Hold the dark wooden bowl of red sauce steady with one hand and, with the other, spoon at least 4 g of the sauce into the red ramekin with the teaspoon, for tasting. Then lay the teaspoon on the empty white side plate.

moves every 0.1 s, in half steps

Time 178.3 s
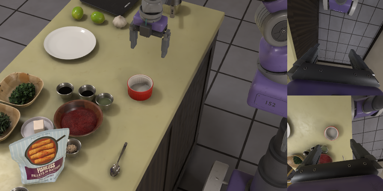C547 R505736519500600500591500459094e561627521 L594714402500600500591500459094e656630436

R500500500500500500460 L500500500500500500460
R498498495500508500460 L494500504496506500460
R495498487500518500460 L487500509490514502460
R491496472500538500500 L474502519480530506460
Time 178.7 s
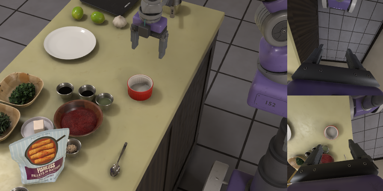C547 R505735517500600500586500450077e561627521 L592714403499600495588499452066e655629437

R486492454500560500460 L458502529467546509460
R481488445500572500464 L447502537460556510468
R479488440500580500500 L442500539457560511500
R480488438500584500500 L439500540456562510500
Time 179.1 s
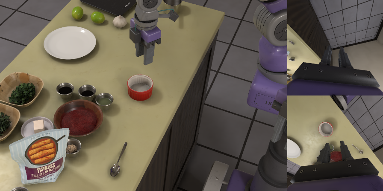C547 R501733504500600500546500411034e559628518 L580715411483593468560484422027e655626445

R480488438500584500500 L439500542456562510500
R480488438500584500500 L440498545456562510500
R480488438500584500500 L439496547455562512500
R480488442499578502500 L442496544459558512500
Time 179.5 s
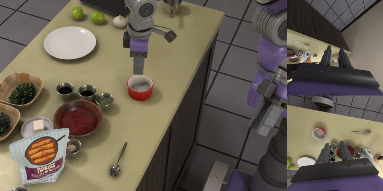C547 R496730491500600500485500401034e555630514 L567714421457577453522459412027e651623456

R483490450499568502500 L448498540465550508500
R486492454500562500500 L455498536466546506500
R485492451500564500500 L454498538465550508500e484508488
R484490449498570499500 L448496542463554509500e485514462
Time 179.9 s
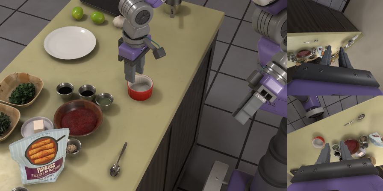C547 R493728480500600500439500420034e551632510 L556714430436562455493437423027e647624461

R482488443498574499500 L441494547459556512500e477518463
R479488440500578500500 L439494555457560513500e471522467
R481490447502574501500 L446496554462556511500e472522469
R486492458499558502500 L458498542470546508500
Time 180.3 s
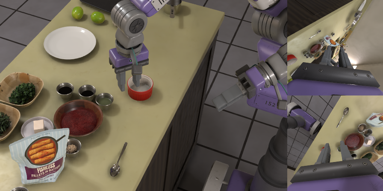C547 R489726468500600500407501464034e548635503 L544714441416545471472417452027e641628454

R490494464499546502500 L467500533475538506500e484524453
R491492467500542500500 L471502533478534505500e494542404
R491494467500544500500 L470502530477532507500e501570364
R489494466500544500500 L469500528475534506500e507598353
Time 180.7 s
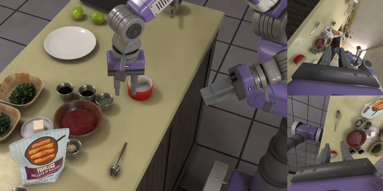C547 R487724461500600500400500497034e546637498 L537714448409538486466409476027e639638435

R489494466500544500500 L469498530475534506500e508616365
R488494468499542502500 L471494529477532507500e506614392
R491496476500536500500 L476494524481528507500e504592429
R494496484500524500500 L483498517487520505500e501562459
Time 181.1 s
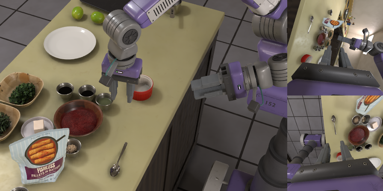C547 R485723454500600500404500526034e545639493 L532713454406533501467406499027e640660412

R497498492500512500500 L493502510494510504500
L498500504499504502500
hold
hold
R500502500 L500502500
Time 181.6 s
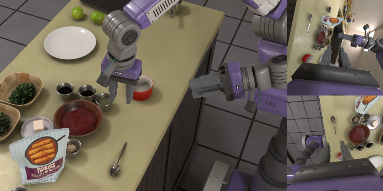C547 R485723454500600500404500529034e545640492 L531713455405532504468405501027e641664410

R500508500e497508505 L500510500e499508502
R500520500e497520505 L500520500e499518502
R500530500e501530503 L500530500e500530500
R500538500e500536500 L500538500e500538500
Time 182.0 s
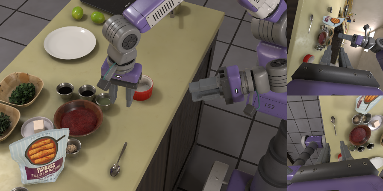C547 R485727454500600500404500529034e544644492 L531718455405532504468405501027e640668410

R501546498e499540497 L500546500e498546499
R500550500e499542497 L500548500e496548498
R500544500e500542500 L500544500e498544499
R500542500e500542500 L500542500e500542500
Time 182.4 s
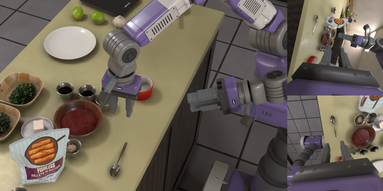C547 R485737454500600500404500529034e544653492 L531728454406532504468405501027e640678410

R500540500e500542500 L500540500e500540500
R500542500e500540500 L500542500e500540500
R498542499e500540500 L500542500e500542500
R500538500e500540500 L500540500e500540500
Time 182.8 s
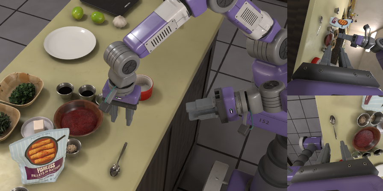C547 R485747454500600500404500529034e544662492 L531737454406533504467405501027e640688409

R500538500e501540503 L500540500e500538500
R500540500e500540500 L500540500e499540502
R500542500e500540500 L500540500e500540500
R500540500e500540500 L500540500e500540500
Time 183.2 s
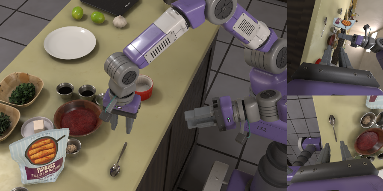C547 R485756454500600500404500529034e544671492 L531746454405532504468405501027e640697410

R500542500e500540500 L500542500e500542500
R500538500e500540500 L500540500e500538500
R500540500e500540500 L500540500e500538500
R500540500e500540500 L500540500e500538500
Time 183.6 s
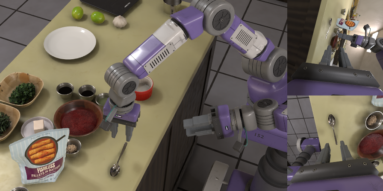C547 R485765454500600500404500529034e544680492 L531755454406532504468405501027e640706410

R500540500e500540500 L500540500e500540500
R500534500e502538501 L500534500e501534503
R500526500e503536503 L500526500e505526504
R500514500e501522503 L500514500e503516503
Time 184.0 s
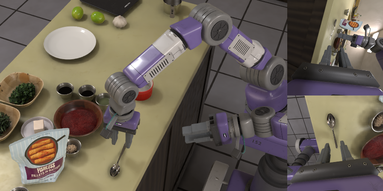C547 R485772454500600500404500529034e544689492 L531763454405532504468405501027e640713410

Le500506500
L500500500
hold
hold
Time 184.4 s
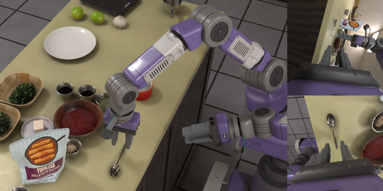C547 R485773454500600500404500529034e544690492 L531763454405532504468405501027e640714410

hold
R500512500
R500524500
R499536502
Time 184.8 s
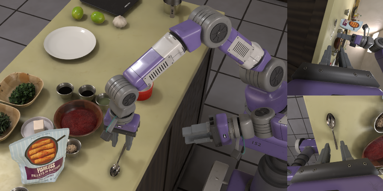C547 R485775454500600500404500529034e544690492 L531763454405532504468405501027e640714410

R498544504
R501542503
R502532501
R500522500
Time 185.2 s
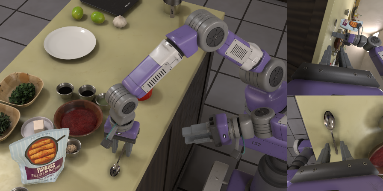C547 R485784454500600500404500529034e542693491 L531763454405532504468405501027e640714410

R500514500
R500506500
hold
hold
R500500500500500500466
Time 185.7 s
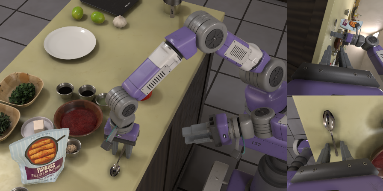C547 R485785454500600500404500529034e541693490 L531763454405532504468405501027e640714410

hold
hold
hold
hold
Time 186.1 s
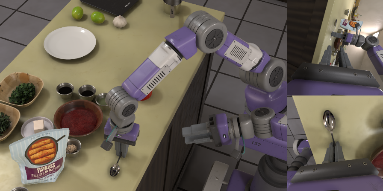C547 R485785454500600500404500529007e541693490 L531763454405532504468405501027e640714410

hold
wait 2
R500494500
R500486500
R500472500
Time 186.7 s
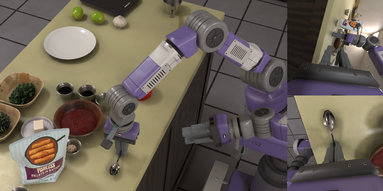C547 R485783454500600500404500529007e542693491 L531764454405532504468405501027e640714410

R498456499500498500500
R491444505502492501500
R481440513504482502500
R463448523507466503500
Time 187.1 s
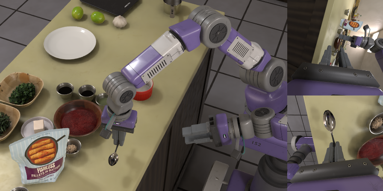C547 R482771456499600502402498519007e544690492 L531763454405532504468405501027e640714410

R444460531513450506500 L497500501
R427474534516434508500 L490502507
R417484536517424510500 L481504513
R415490531516420514500 L462508524
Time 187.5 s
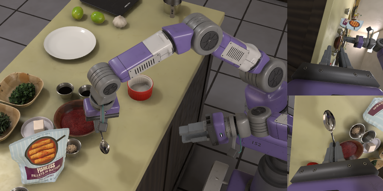C547 R465766463489599511406493468007e539696491 L528764456405532504468405501027e638715411

R418490524513418515500 L445510534
R422490517512418517500 L431512543
R426490512509418519500 L424514549
R435490507506418520500 L421514551
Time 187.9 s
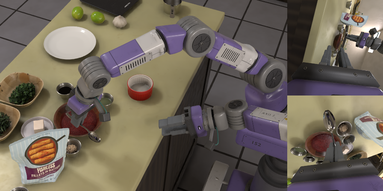C547 R449764467470595505444487418007e535700493 L512767466406533504468405501027e624719420

R440488505503418521500 L418512552498500499500
R446488502499418522500 L419514551
R453488500495420520500 L422514550
R462490500493420519500 L424514544
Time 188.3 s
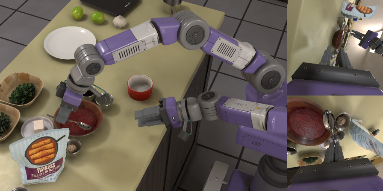C547 R437761467459589481504481402007e532701502 L494770477406533504467406502027e610724434

R471494502494422517500 L428514537
R477498502495434515500e474542545 L435514525
R486502502494448513500 L445514514
R492504503495466506500 L453514507
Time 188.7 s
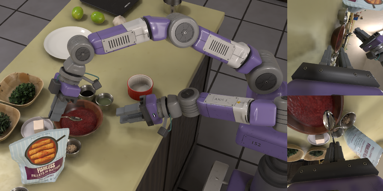C547 R433761468464584459548480415007e527709512 L480773482406533504467406502027e602731449

R498506499498480504500 L462512502
R501506498499492502500 L474510499
L485504500
L493502501
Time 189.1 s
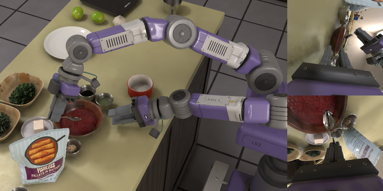C547 R433761468465583456553479418007e526711513 L475775482406533504467406502027e599736456

L497500501
R499500502
hold
R500500500 L498500499
L490506498501500498500
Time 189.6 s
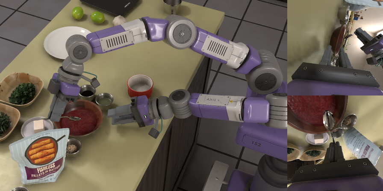C547 R433761468465583456553479418007e526711513 L475775482406533504467406502027e599736456

L480508500500500496500
L475508502
L475506502499500497500
L478506501
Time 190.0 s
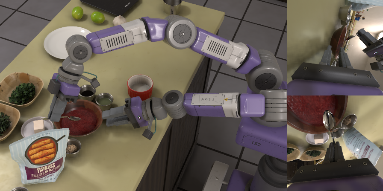C547 R433761468465583457553479418007e526711513 L470777482407535504465407502027e597740466

L481502502
L490504502
hold
hold
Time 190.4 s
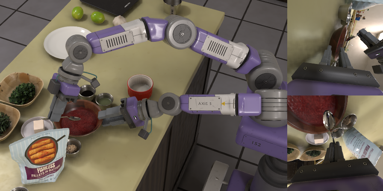C547 R433761468465583457553479418007e526711513 L467777482407535504465406502027e596745471

L500502500
hold
hold
L500498500500500500481
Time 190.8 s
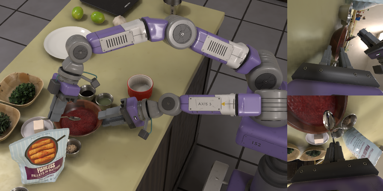C547 R433761468465583456553479418007e526711513 L467778482407535504465406502027e596746471

L498500499
hold
hold
hold
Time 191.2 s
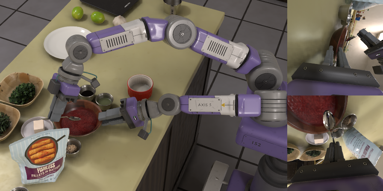C547 R433761468465583456553479418007e526711513 L467777482407535504465406502010e596747471

hold
hold
hold
L500498500500500500497
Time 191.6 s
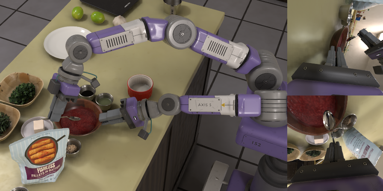C547 R433761468465583456553479418007e526711513 L467778482407536504464407502007e596746471

hold
L498496499501500503500
L498498499501500503503
hold
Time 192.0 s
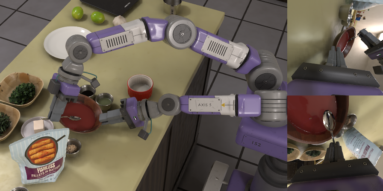C547 R433761468465583457553479418007e526711513 L467778482407536504464407502005e596746471

hold
L500500500500500500497
L502506501501500498497
hold
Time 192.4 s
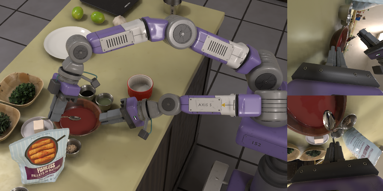C547 R433761468465583457553479418007e526711513 L467778482407536504464407501005e596746471

hold
hold
L500498500499500502503
hold
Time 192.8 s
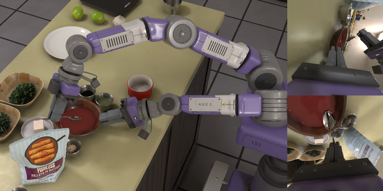C547 R433761468465583456553479418007e526711513 L467777482406535504465406502006e596746471

hold
L500504500501500498497
hold
hold
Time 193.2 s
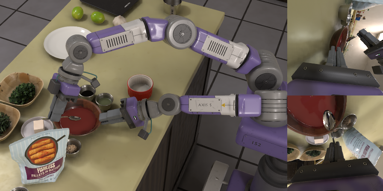C547 R433761468465583456553479418007e526711513 L467777482407535504465406501006e596746471

hold
hold
hold
hold
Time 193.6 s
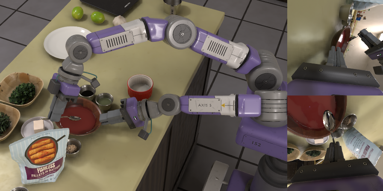C547 R433761468465583456553479418007e526711513 L467778482407536504464407501005e596746471

L498498499499500502500
hold
hold
L505498498499500497500
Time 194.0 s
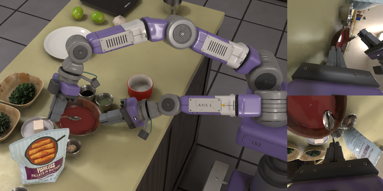C547 R433761468465583456553479418007e526711513 L467778482407536504464407502005e596746471

L511496496499500493500
L511492494501498489500
L511494496500500485500
L508494497500500487500
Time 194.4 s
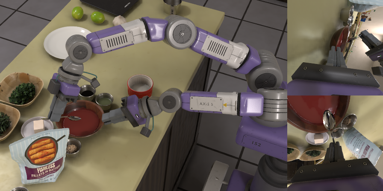C547 R433761468465583456553479418007e526711513 L470777481411545503455411502005e596742468

L507498499500500491500
L503498499500500496500
L500500500
hold
